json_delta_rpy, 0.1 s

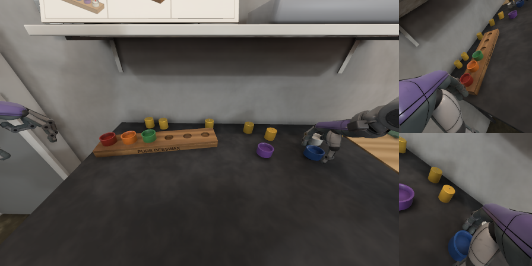R 553 -385 33, 0 0 -100, 100 -1 0, 66, tips 15 6 124, 24 87 125, 6 88 125, -10 40 66. L 477 424 122, -1 0 -100, -81 58 1, 67, tips 15 -6 125, 24 -87 125, 6 -88 125, -10 -40 66. Base. Head 0 35. Camera 223 0 335, 82 0 -57, 0 -100 0

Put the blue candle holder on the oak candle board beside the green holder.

{"right": {"position": {"x": -0.1, "y": 0.2, "z": -1.0}}, "left": {"grip": 0.70}}
